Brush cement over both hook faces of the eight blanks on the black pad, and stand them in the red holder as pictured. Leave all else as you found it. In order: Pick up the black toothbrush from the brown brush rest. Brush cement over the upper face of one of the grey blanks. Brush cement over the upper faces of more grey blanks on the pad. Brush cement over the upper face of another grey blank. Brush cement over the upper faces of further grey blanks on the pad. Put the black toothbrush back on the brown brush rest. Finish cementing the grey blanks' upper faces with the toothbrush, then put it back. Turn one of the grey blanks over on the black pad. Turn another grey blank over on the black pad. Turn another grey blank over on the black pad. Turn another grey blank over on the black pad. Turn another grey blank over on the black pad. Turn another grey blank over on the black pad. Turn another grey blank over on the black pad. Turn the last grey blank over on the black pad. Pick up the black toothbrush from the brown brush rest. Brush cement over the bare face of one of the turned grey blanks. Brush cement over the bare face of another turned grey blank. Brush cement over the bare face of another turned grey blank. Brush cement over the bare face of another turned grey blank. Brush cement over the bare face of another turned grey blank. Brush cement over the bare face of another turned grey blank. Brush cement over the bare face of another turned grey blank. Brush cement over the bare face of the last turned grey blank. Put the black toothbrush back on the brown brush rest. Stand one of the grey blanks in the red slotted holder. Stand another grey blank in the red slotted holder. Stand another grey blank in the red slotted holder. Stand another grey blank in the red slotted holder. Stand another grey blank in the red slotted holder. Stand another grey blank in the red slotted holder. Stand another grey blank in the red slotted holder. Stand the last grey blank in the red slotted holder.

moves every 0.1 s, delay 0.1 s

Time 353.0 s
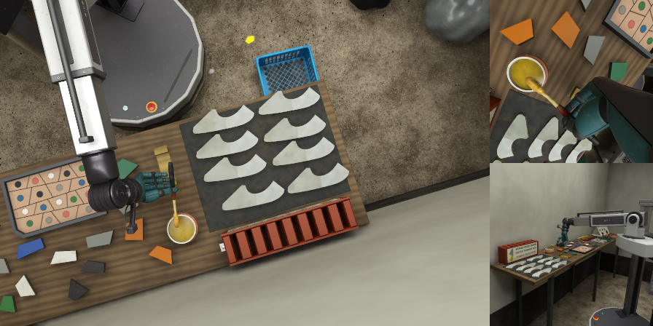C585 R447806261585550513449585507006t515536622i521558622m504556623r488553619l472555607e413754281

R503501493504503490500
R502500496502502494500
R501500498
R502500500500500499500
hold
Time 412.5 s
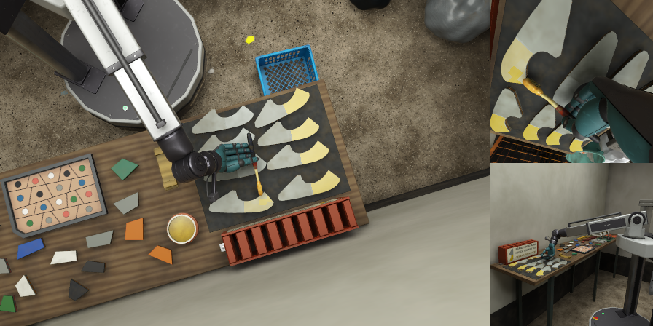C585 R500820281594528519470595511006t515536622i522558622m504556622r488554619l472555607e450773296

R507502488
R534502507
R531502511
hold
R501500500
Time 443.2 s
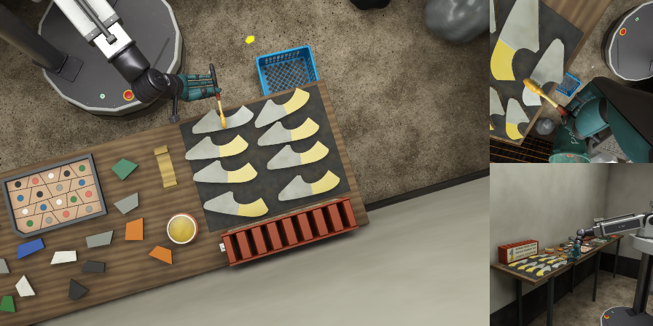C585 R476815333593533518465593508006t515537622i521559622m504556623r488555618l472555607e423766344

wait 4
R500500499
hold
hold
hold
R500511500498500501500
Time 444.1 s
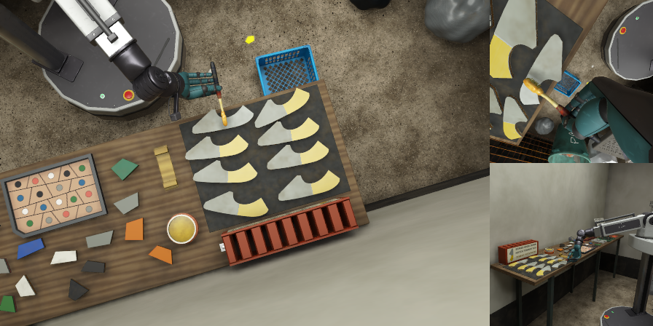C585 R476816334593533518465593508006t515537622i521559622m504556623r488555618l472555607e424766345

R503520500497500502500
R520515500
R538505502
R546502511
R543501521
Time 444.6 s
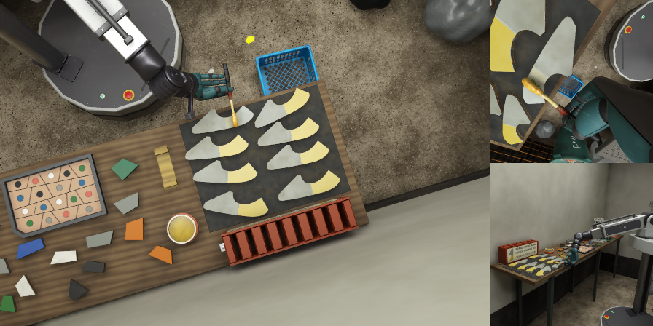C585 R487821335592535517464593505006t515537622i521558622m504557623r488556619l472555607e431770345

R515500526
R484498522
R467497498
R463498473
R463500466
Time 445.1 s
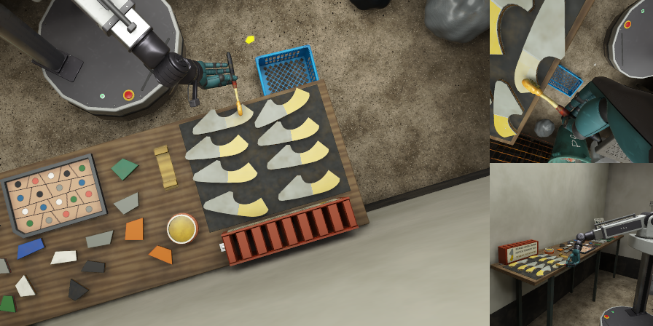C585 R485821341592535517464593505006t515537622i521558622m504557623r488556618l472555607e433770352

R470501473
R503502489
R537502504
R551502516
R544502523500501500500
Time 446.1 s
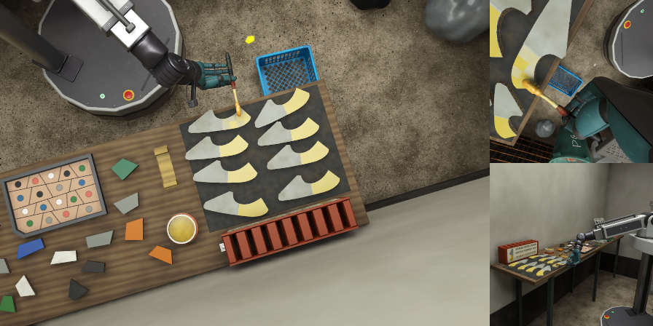C585 R485821340592535516464593505006t515537622i521558622m504557623r488556618l472555607e432770352

R472501474
R504502490
R535503502
R531502505t502515494m500493497r499498499
R512500502
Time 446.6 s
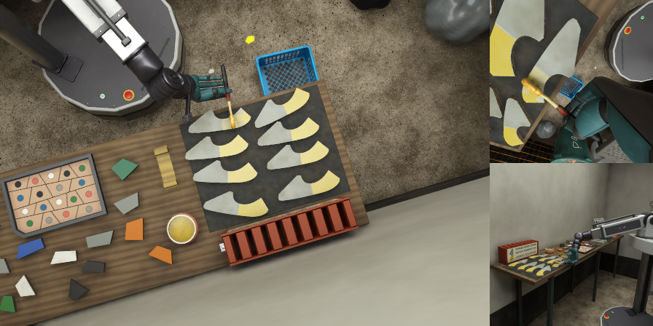C585 R485822333592535517464593505006t515537622i521558622m504557623r488556619l472555607e430770344

hold
hold
hold
R517502508
R529502517501499500500
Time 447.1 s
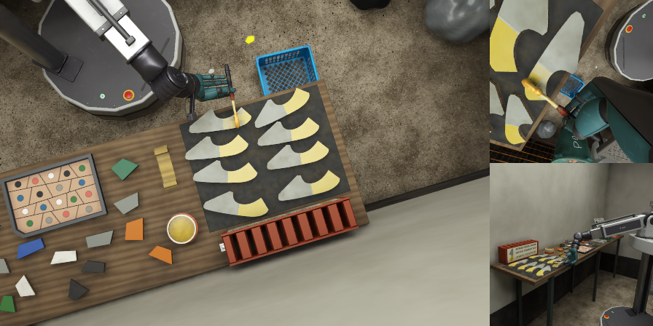C585 R488822335592535516464593505006t515537622i521558622m504557623r487556618l472555607e435770346

R512500523
R484499521
R467498499
R462498475
R462500468
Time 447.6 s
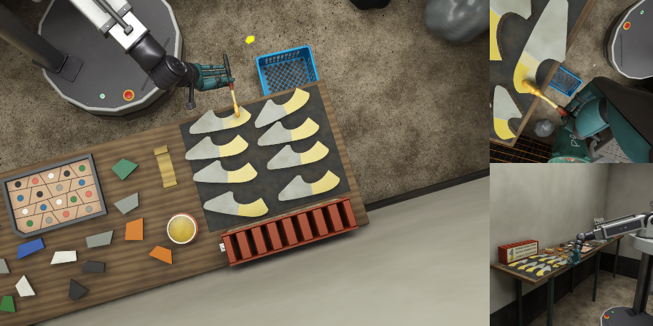C585 R483821339592535517464593506006t515537622i521558622m504556623r487555618l472555607e431770351

R469501474
R502502488
R537503502r501499500
R552503513
R546502521
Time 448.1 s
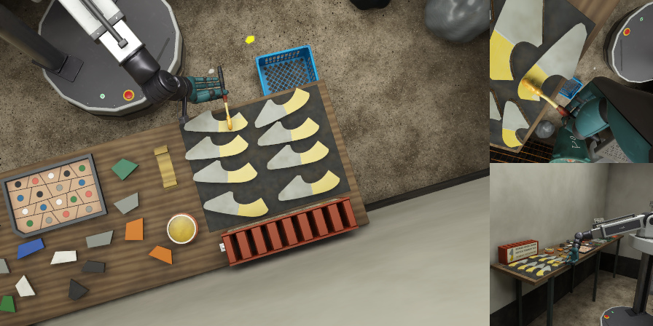C585 R483822333592535517464593506006t515537622i521558622m504557623r488556619l472555607e428770343

R517499525
R486498523
R468497500
R462498476
R462500471
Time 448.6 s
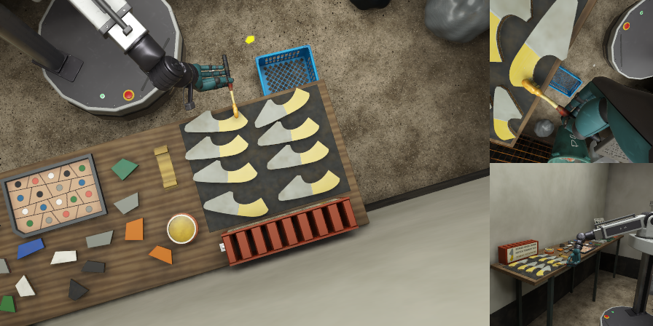C585 R482821339592535517464593506006t515537622i521558622m504556623r488556619l472555607e431770351

R467502479
R486501490
R505498498
R510485499
R503474495
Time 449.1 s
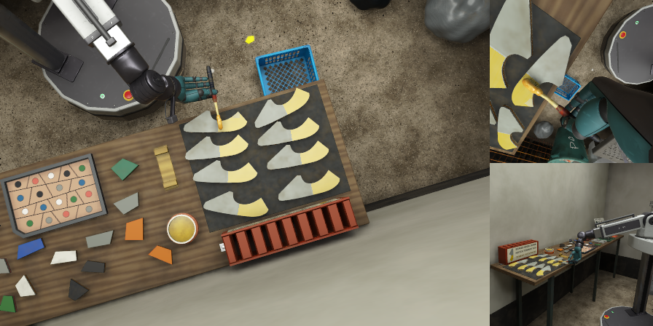C585 R473820332592535517464593506006t515537622i521558622m504556623r488555618l472555607e421769344

R486476484
R471485474
R470492475
R479495482500500499500
R490498490
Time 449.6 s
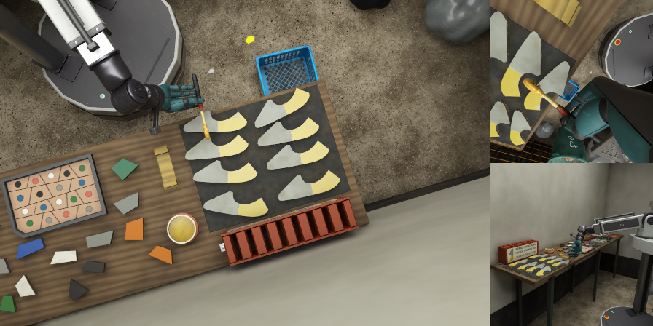C585 R463810323592535517464593506006t515537622i521558622m504556623r488555618l472555607e414761337

hold
hold
hold
R508501504500498500500
R517502509500495501500
R526504515500492501500
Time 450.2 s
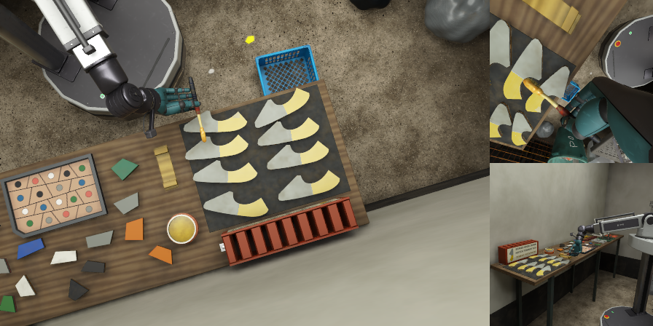C585 R464810322592534519464593505006t515537622i521558622m504556623r488555618l472555607e415761336

R533506519500490500500
R536509520500491500500t500515494
R534511519500494500500
R527510515
R518508510
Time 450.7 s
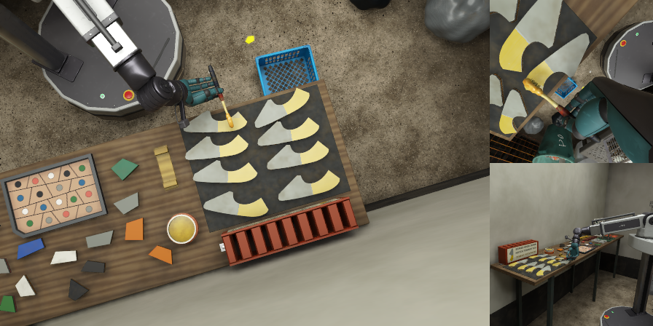C585 R479814332588535532463593500006t515537622i521558622m504556623r488555618l472555607e429764338

R509505505
hold
hold
hold
R500510498502500499500
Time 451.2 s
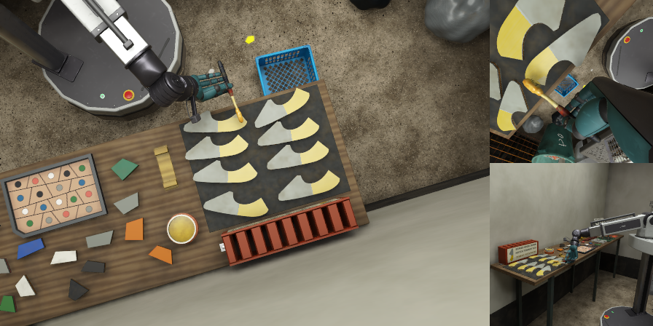C585 R484816335588535532463593500006t515537622i521558622m504556623r488555618l472555607e433766340

R499518499504500499500
R497513506503500499500
R495504512
R489500505
R486499493
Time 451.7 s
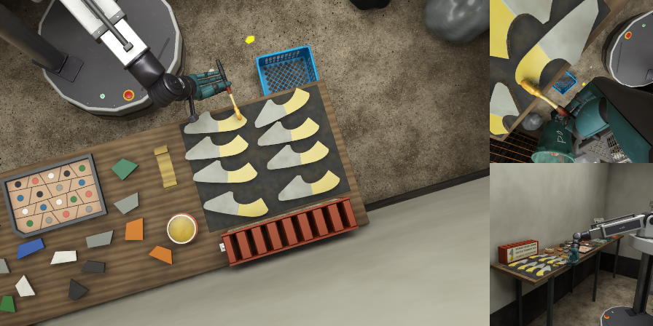C585 R482821338589532533465594503006t515537622i521558622m504556623r488556619l472555607e431771341

R497500489
R511501493
R516501501
R513501507
R500500508
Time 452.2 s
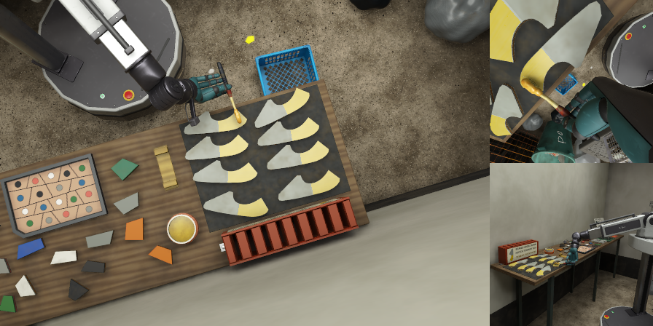C585 R484821336589532533465593503006t515537622i521558622m504556623r488556619l472555607e432771339

R487500506
R485499497
R491499490
R506500492
R517501499
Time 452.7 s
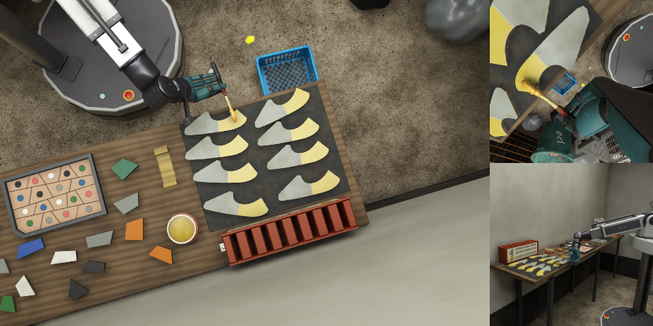C585 R479821335589532533465594503006t515537622i521558622m504556623r488556619l472555607e428771340

R510501504
R496498506
R488486505
R484475500
R478477486
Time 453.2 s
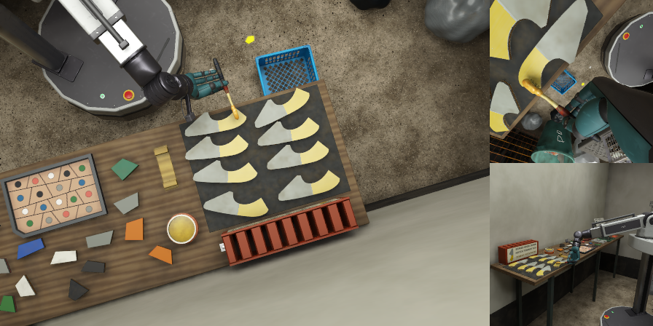C585 R479815337589533533465593503006t515537622i521558622m504556623r488556619l472555607e427766342

R474484473
R477490473
R484494480
R492498490
hold
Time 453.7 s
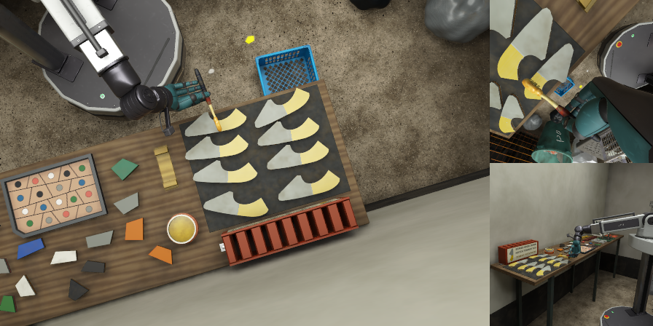C585 R468810327589532533465593503006t515537622i521558622m504556623r488556619l472555607e419762333

hold
hold
hold
R498500495498499503500
R495499489496499507500
R491499484494499511500t502515494r500498499
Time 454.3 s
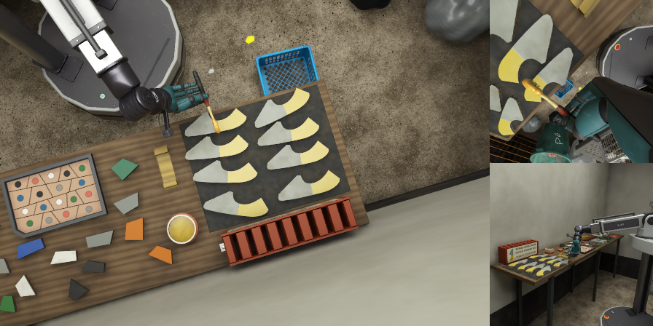C585 R467810325587538533460592500006t515537622i521558622m504556623r488556619l472555607e420760332

R489499481492498514500
R489499480491498515500
R489499479491498515500
R488500478491499516500
R488501478491499516500
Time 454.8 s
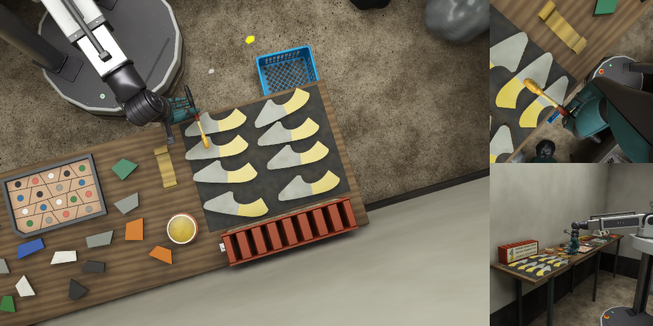C585 R460810315574562528439578487006t515537622i521558622m504556623r488555618l472555607e424754328

R488502479491498516500
R488503478491498516500r499500500
R488503478490498516500
R489503479490498516500
R489504479491498516500
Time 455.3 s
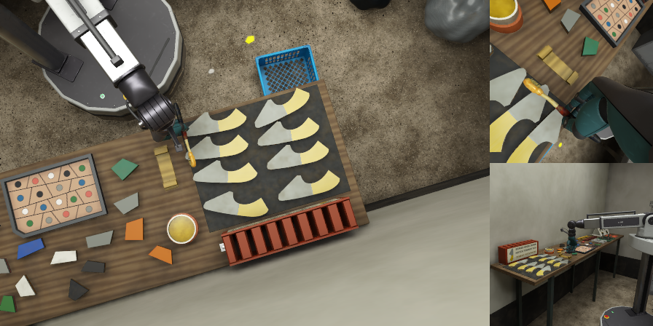C585 R452812303551584518420554473006t515537622i521558622m504556623r487555618l472555607e432752325

R488504479491499516500t499515494i499494498r501501501
R488504479490499516500
R489504479490498516500
R489506479491498516500
R489508479491498516500
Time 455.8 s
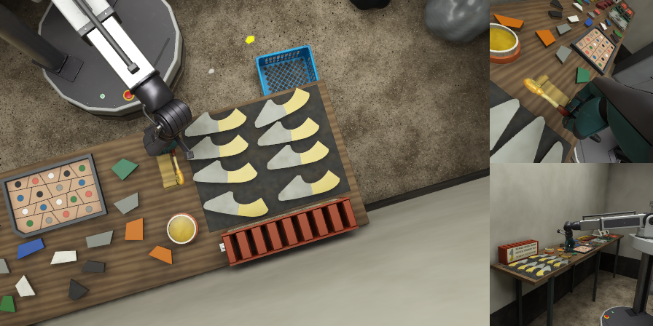C585 R444814291524597503410524463006t514537622i521559622m504556623r488556619l472555607e440755322

R490510481490498515500
R490513483491498515500
R493512487493499512500
R496510491495499508500
R498506496497500504500
